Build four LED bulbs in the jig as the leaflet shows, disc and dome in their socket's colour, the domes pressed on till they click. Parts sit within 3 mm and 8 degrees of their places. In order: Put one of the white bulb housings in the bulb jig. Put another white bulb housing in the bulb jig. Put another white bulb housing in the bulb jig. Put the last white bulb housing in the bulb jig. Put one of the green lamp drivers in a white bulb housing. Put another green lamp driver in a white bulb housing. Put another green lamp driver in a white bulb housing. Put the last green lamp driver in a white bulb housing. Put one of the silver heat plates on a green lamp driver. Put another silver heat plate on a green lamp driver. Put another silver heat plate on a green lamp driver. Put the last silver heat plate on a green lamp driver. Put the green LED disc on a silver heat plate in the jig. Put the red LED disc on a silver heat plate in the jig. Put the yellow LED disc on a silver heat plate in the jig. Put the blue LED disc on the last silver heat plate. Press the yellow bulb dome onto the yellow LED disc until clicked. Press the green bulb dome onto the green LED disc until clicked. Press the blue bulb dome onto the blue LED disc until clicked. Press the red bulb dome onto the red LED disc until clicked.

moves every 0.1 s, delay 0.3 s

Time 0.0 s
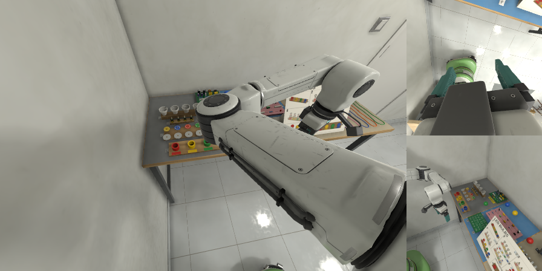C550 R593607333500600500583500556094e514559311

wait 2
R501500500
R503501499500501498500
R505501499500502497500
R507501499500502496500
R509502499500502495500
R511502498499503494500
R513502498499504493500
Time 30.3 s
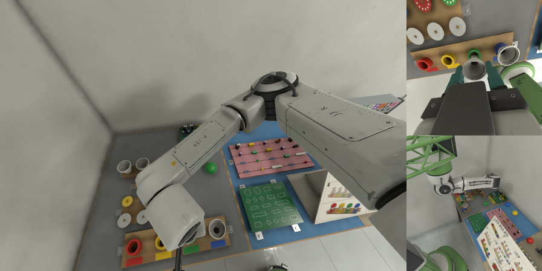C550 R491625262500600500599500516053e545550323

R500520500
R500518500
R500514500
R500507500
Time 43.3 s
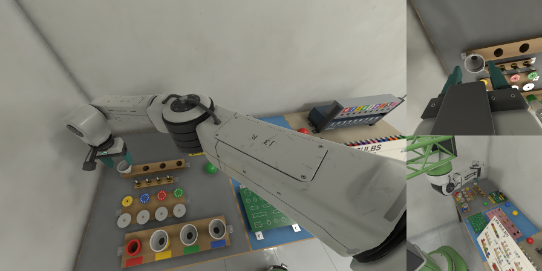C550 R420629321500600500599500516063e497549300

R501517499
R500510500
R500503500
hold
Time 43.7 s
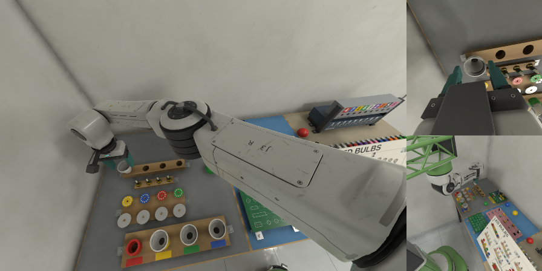C550 R420634321500600500599500516063e496552297

R501500500500500501488
hold
hold
hold
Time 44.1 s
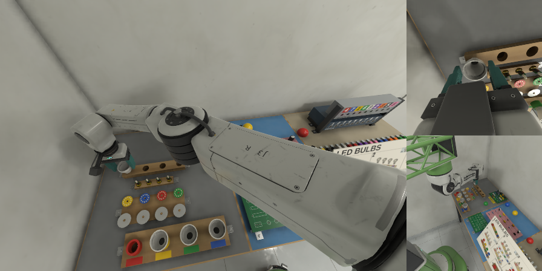C550 R420637321500600500599500516063e495554296

hold
hold
hold
R500499500500500500497
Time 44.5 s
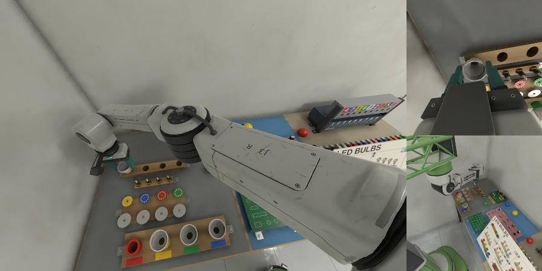C550 R420637321499600500599501516053e496554297

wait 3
R500487500
R501474497
R506467486
R511470472
R517477460
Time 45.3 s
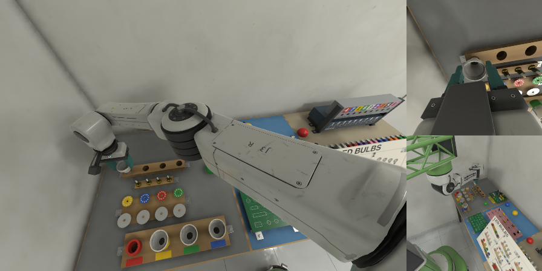C550 R420634321499600500599501516053e496553298

R520486452
R521492449499500499500
R521494448e511500507
R521496448
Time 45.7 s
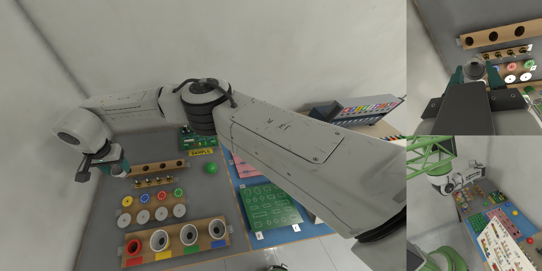C550 R425623308499600500599501516053e505545308

R521498448
R521500448
R521501449
R520503449
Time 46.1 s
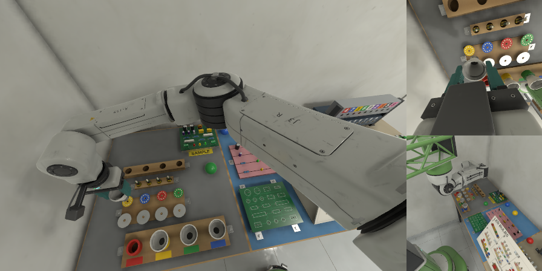C550 R434621286500600500599500516053e511545312

R519505450
R516508460
R511509473
R506507486
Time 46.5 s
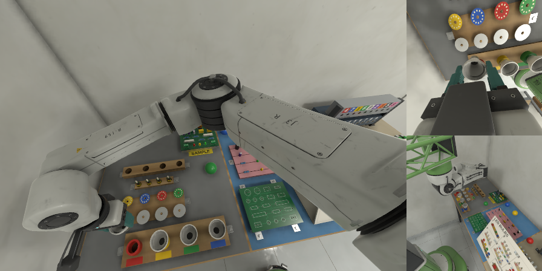C550 R443622265500600500599500516053e510545311

hold
hold
hold
hold
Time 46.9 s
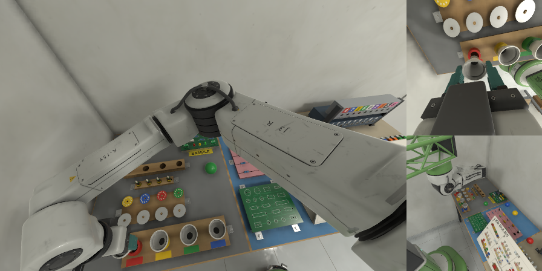C550 R447625255500600500599500516053e507548308

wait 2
R500505500e501507499
R500511500
R500517500
R500520499
R500518499
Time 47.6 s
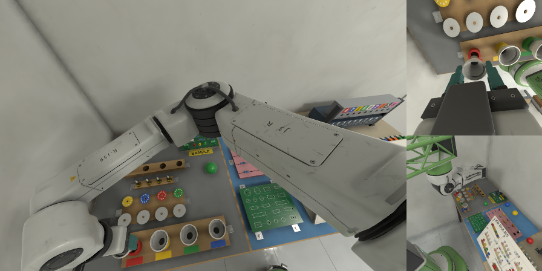C550 R447626255500600500599500516053e507549308

R500513500
R500507500
hold
R500500500
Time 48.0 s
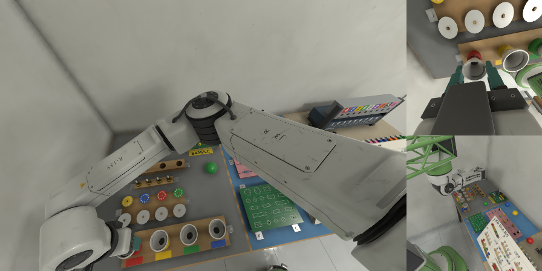C550 R447633255500600500599500516053e507553307

hold
R500500500500500500510
hold
hold
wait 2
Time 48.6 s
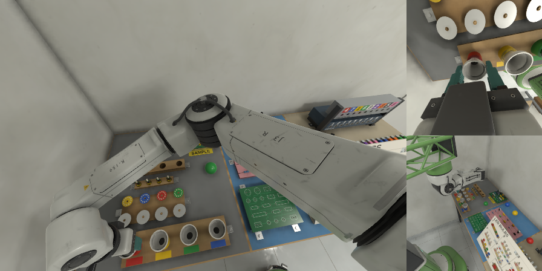C550 R446635255500600500599500516053e507554306

hold
hold
hold
R500488500
